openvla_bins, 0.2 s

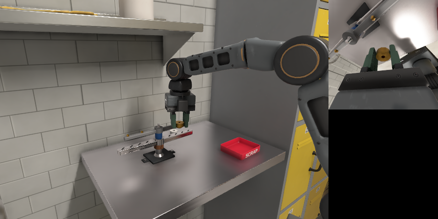R 53 47 724, 0 96 29, 99 -5 15, 32. Base. Camera 400, -1 -96 -29

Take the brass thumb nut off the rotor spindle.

139 143 134 126 157 137 1 128 128 128
